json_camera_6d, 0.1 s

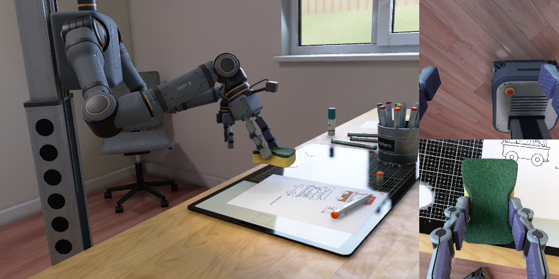R 149 21 1007, 48 88 -5, -51 23 -82, 43. L 83 24 1715, 5 97 25, 9 24 -97, 106. Camera 1109, -6 -97 -24
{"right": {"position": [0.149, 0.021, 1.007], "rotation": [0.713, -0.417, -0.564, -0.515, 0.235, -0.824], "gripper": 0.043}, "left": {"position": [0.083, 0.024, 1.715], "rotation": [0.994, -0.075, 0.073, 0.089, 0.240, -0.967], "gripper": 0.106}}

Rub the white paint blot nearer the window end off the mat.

{"right": {"position": [0.149, 0.022, 1.007], "rotation": [0.713, -0.417, -0.564, -0.516, 0.234, -0.824], "gripper": 0.042}, "left": {"position": [0.084, 0.035, 1.718], "rotation": [0.994, -0.076, 0.073, 0.089, 0.240, -0.967], "gripper": 0.106}}
